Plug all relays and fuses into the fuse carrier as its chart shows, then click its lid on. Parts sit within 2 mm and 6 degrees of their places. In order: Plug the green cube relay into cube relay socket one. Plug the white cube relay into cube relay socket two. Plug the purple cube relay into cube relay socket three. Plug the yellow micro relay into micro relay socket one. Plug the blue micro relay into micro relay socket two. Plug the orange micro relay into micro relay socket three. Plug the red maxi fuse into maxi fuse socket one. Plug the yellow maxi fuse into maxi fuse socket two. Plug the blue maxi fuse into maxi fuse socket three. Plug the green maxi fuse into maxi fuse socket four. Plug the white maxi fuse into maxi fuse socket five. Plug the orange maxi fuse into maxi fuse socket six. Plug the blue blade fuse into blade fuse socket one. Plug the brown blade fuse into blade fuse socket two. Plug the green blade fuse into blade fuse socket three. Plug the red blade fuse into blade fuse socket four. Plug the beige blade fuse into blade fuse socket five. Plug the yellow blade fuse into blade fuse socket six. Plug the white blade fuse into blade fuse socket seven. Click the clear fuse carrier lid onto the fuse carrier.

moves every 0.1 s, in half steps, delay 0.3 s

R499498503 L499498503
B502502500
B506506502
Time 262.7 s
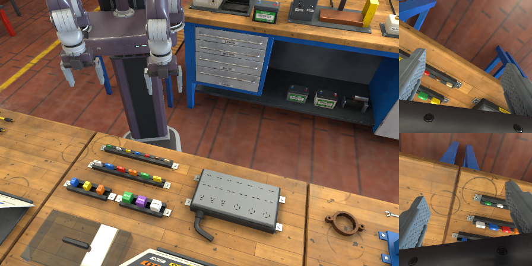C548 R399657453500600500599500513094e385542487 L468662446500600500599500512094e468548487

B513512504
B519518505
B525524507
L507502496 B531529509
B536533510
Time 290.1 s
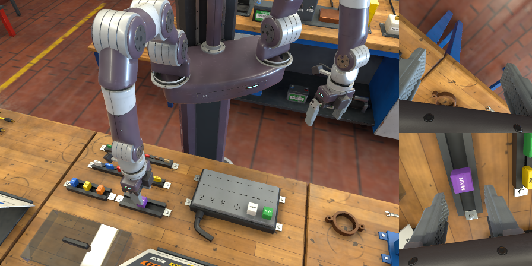C548 R455694359501600500528500596046e459571380 L600661409500600500596500529094e582544440

hold
hold
hold
R502498503
R504498503
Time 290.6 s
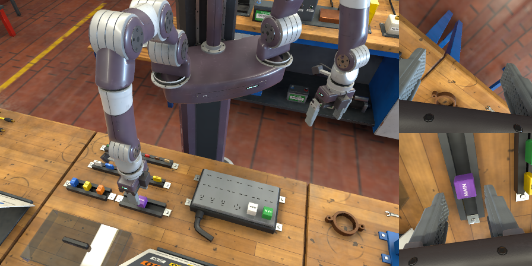C548 R453694360500600500529500596046e458571380 L600661409500600500596500529094e582544440

hold
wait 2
R498510501500500500497
R498524501500500500494
R500536500e493532474 Le498500501
R501542502
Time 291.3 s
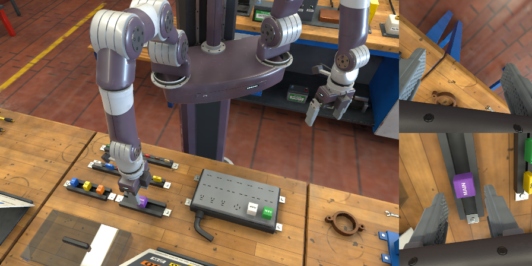C548 R454694360500600500529500596046e458571380 L600661409500600500596500529094e582544440

R499536503
R499520503
R502506503
R502500503
hold
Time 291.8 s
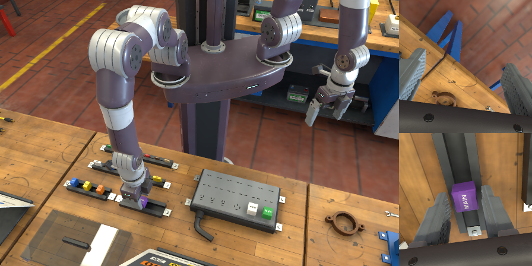C548 R453703359500600501529499596040e457579375 L600662409500600500596500529094e582544440

R500498500500500500460
hold
hold
hold
R499496503
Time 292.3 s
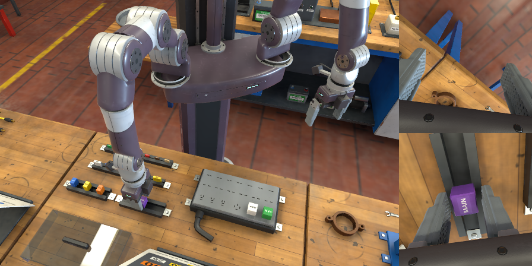C548 R454704359500600501529499596029e457580374 L600661409500600500596500529094e582544440

R499486503
R501472502
R508454502
R517440502
R536442499500500500500
R554452495
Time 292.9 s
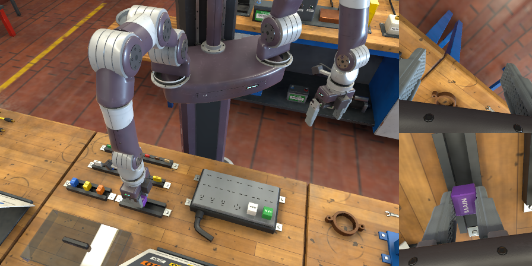C548 R453702359500600500529500596027e457577375 L600661409500600500596500529094e582544440

R577470494
R597482494
R606490494
R611496494
R612500493
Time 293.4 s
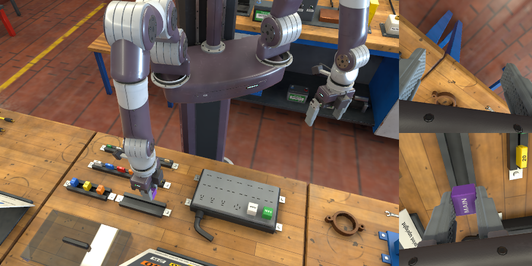C548 R465689358499600500529500596027e468566380 L600661409500600500596500529094e582544440

R615502493
R615504493
R612508493
R608512493
R602512494
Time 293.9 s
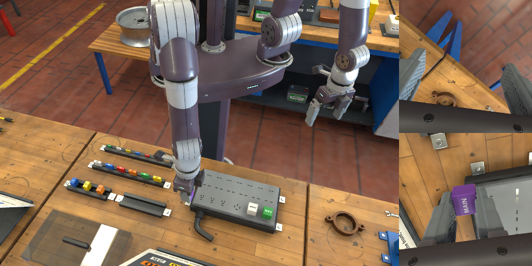C548 R495688356499600500529500596027e489566381 L600661409500600500596500529094e582544440

R584510495
R566508495
R546506497
R527504499
R512502500
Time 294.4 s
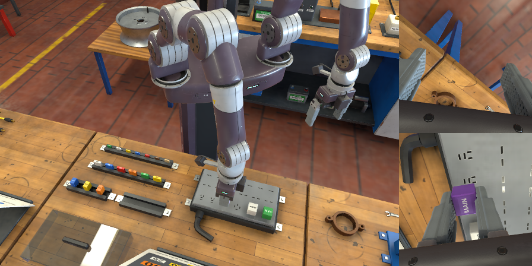C548 R522691355499600500529500596027e506572382 L600662409500600500596500529094e582544440

hold
hold
hold
hold
hold
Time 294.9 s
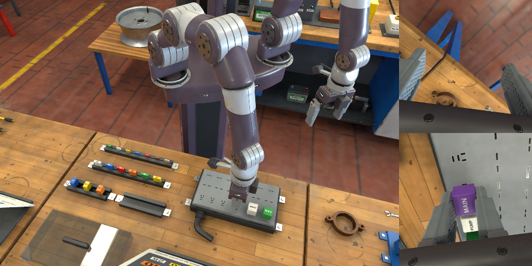C548 R529692354500600500529500596027e511575382 L600662409500600500596500529094e582544440

R497498502
hold
R498498501
hold
R498498501
hold
R500502500
R502508499
R503510501
R503508501
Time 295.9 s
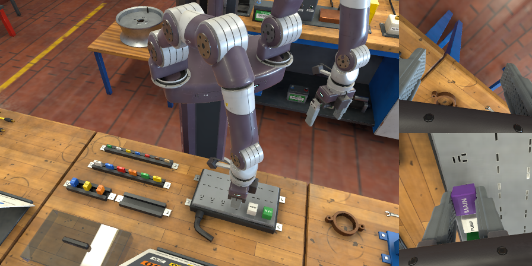C548 R529692354500600500529500596027e510574382 L600662409500600500596500529094e582544440

R504508500
R502508499
R500508500
R498508501
R498510501
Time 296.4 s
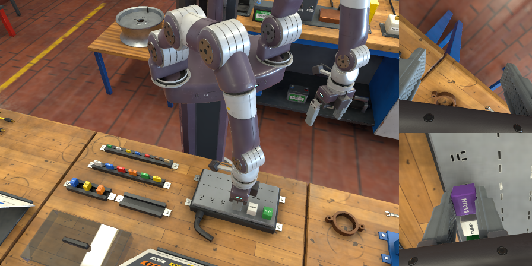C548 R530695354500600500529500596027e511577381 L600662409500600500596500529094e582544440

R498514501
R498516501
R498518501
R498520501
R498520501
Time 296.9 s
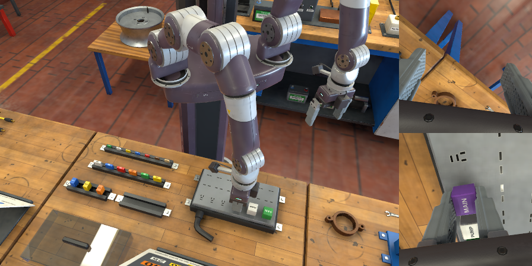C548 R530697354500600500529500596027e512579381 L600661409500600500596500529094e582544440

R497516502
hold
hold
hold
R498508501
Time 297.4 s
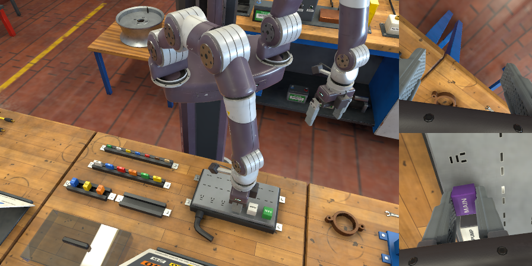C548 R530698354500600500529500596027e512580380 L600661410500600499596500529094e582544440

R498500501500500500514
R498498501
hold
hold
R497496504
R495488503
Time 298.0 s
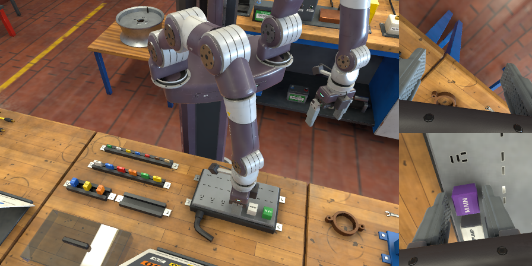C548 R530698353500600500529500596041e512579381 L600662409500600500596500529094e582544440

R488478502
R465474508
R438474512
R411484517
R394494520
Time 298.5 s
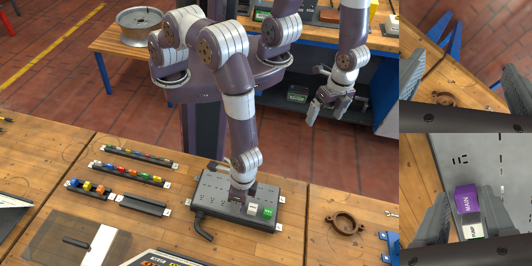C548 R528695354500600500529500596041e511577381 L600662409500600500596500529094e582544440

R388500521
R388500521
R386500522
R386502522
R388502521
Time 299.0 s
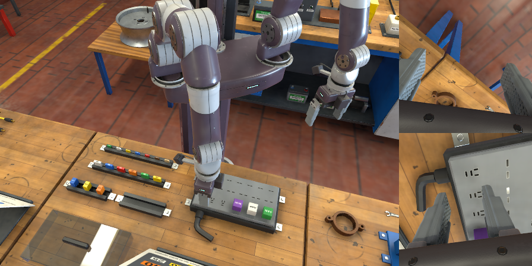C548 R503692358501600500529500596041e496570380 L600661409500600500596500529094e582544440

R386500522
R387502524
R387502524
R386502522
R386500522
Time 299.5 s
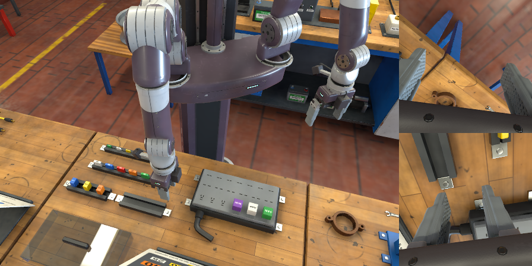C548 R473693363501600500529500596041e475568379 L600661409500600500596500529094e582544440

R386500522
R386502522
R386502522
R388502521
R391500522
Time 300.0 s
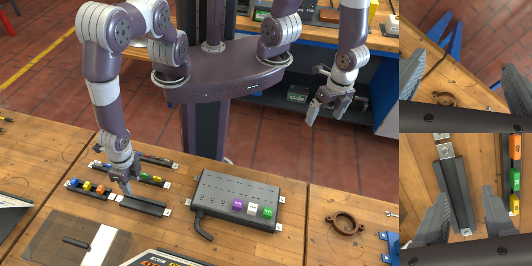C548 R443693368501600500529500596041e451569384 L600661409500600500596500529094e582544440

R397500520
R416500517
R432500513
R455500509
R472500507
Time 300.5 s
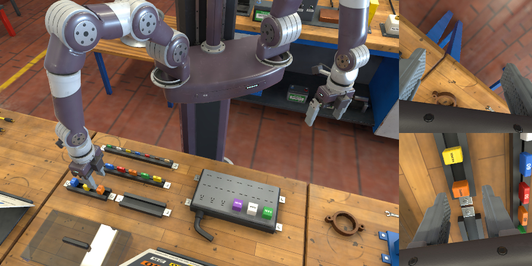C548 R414694372501600500529500596041e433572392 L599661409500600500596500529094e582544440

hold
hold
R501498502
hold
hold
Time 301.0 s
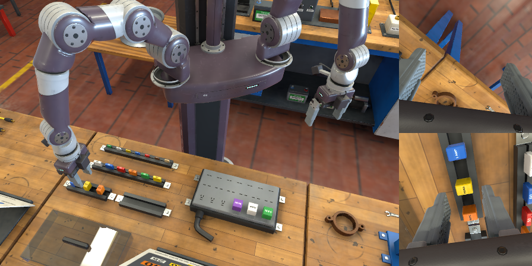C548 R405694374501600500529500596041e427575395 L599661409500600500596500529094e582544440

hold
R504498503
hold
hold
R503496501
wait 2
R501512502500500500497
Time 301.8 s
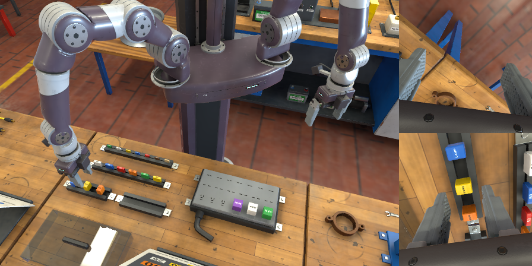C548 R406694374500600500529500596041e427575395 L600661409500600500596500529094e582544440

R500526500500500500494
R502536499
R502540499
R501534502
R501520502
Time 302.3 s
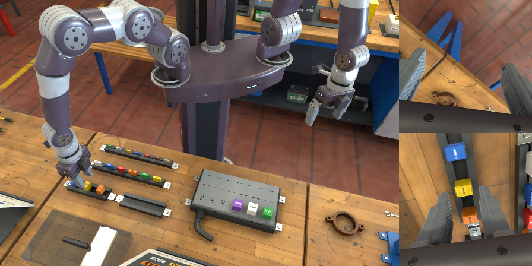C548 R406697374500600500529500596035e426577394 L600661409500600500596500529094e582544440

R501508502
hold
hold
R501496502500500500465
hold
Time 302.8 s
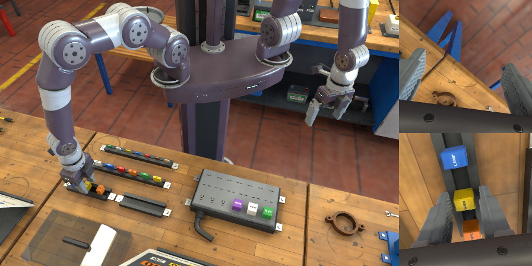C548 R406705373501600500529499596035e424584392 L599661409500600500596500529094e582544440

hold
hold
R501496502
R501486502
R503472501
R510452501
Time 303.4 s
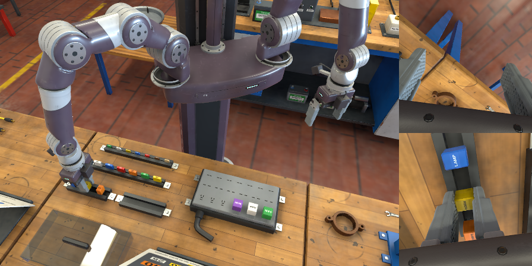C548 R406705373501600500529499596022e424584392 L599661409500600500596500529094e582544440

R519440501
R537442496500500500500
R557452491
R581468489
R600480486
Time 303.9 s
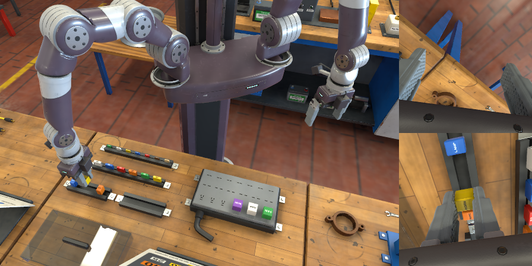C548 R408694373500600500529500596022e427576394 L599661409500600500596500529094e582544440

R610490485
R613496485
R616500486
R615500484
R616500486
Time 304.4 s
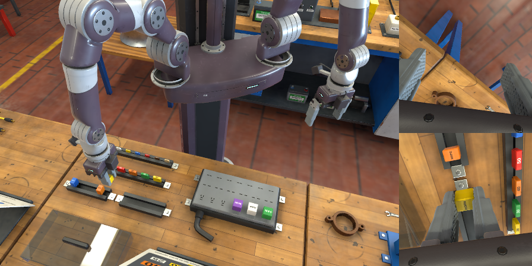C548 R432688369499600500529500596022e442566391 L600661409500600500596500529094e582544440

R615498484
R615498484
R615500484
R616500486
R616502486
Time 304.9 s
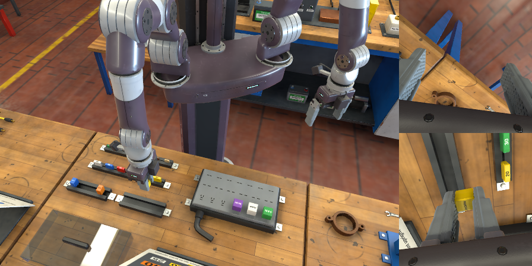C548 R462688365499600500529500596022e463564384 L600661409500600500596500529094e582544440

R615504484
R612506484
R610510487
R601512488
R585512489499500498500
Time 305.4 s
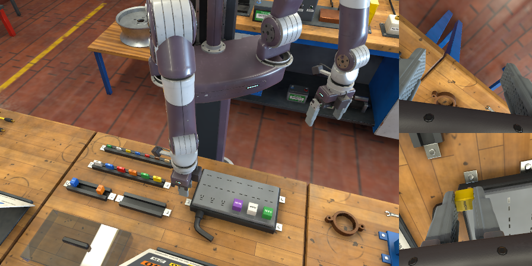C548 R493689361499600500529500596022e486566382 L600661409500600500596500529094e582544440

R569510492
R545506495
R526504497
R512502500
hold
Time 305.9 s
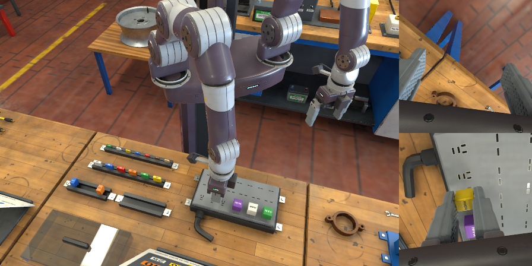C548 R516692358499600500529500596022e502571382 L600662409500600500596500529094e582544440

hold
hold
R500498500
R500500500
R502506499
R502508499
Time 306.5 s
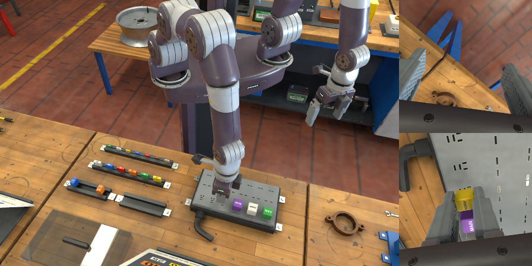C548 R518692357500600500529500596022e504572383 L600662409500600500596500529094e582544440

R503508501
R503508501
R503510501
R503510501
R500508500
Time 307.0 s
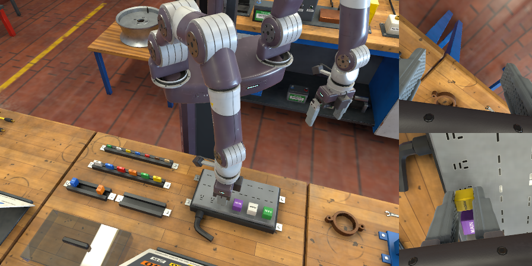C548 R519694357499600500529500596022e505574382 L600662409500600500596500529094e582544440

R498508501
R498510501
R498512501
R498512501
R498514501
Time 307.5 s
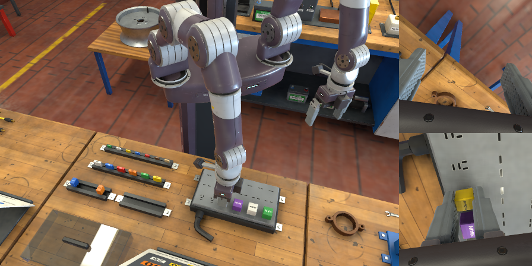C548 R519697357500600500529500596022e506576381 L600661409500600500596500529094e582544440

R498518501
R498518501
hold
R498512501
hold
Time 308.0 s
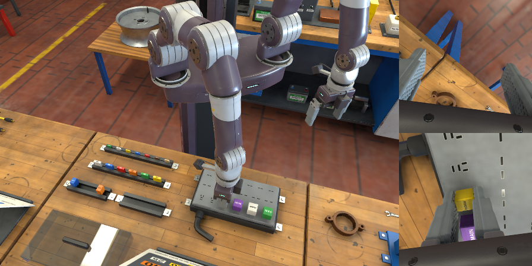C548 R519698357500600500529500596022e506577380 L600662409500600500596500529094e582544440

hold
R500506500
R500500500500500500514
R501498502
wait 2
R497496504
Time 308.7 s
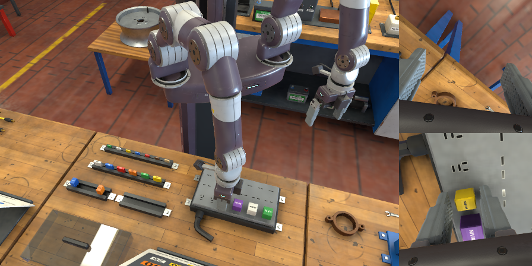C548 R519698356500600500529500596036e506577380 L600662409500600500596500529094e582544440

R497488502
R492478502
R473472506
R450474509500500500505
R424482515
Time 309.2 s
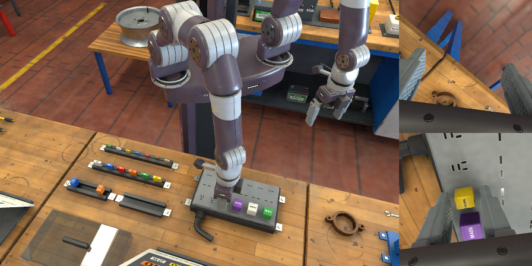C548 R519696357500600500529500596036e505575381 L600662409500600500596500529094e582544440

R404492517
R394498520
R394500520
R394500520
R395502521
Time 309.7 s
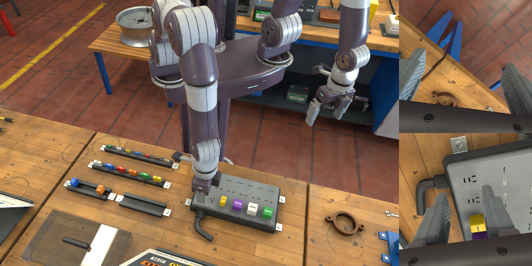C548 R501692359500600500529500596041e495570381 L600661409500600500596500529094e582544440

R394502522
R394500520
R394500520
R392502519
R392502519
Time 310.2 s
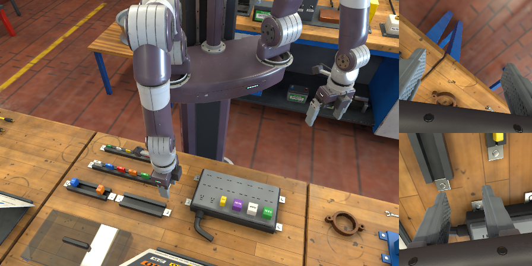C548 R473693364501600500529500596041e475568380 L600661409500600500596500529094e582544440

R394500520
R394500520
R394500520
R393500521
R393502521
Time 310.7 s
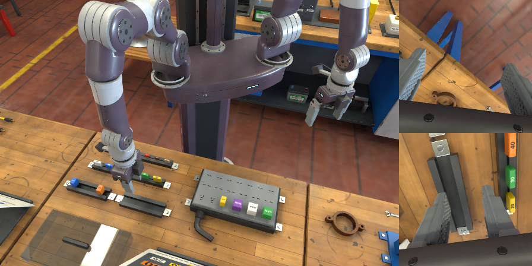C548 R445693369501600500529500596041e453569384 L600661409500600500596500529094e582544440

R393502521
R395500521
R401500520
R408500516
R424500515
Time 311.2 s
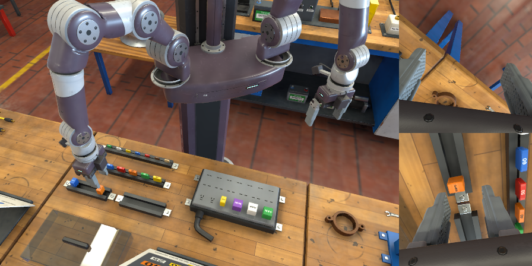C548 R416694373501600500529500596041e434572392 L600661409500600500596500529094e582544440

R441500512
R459500509
R475498505
R490498503
hold
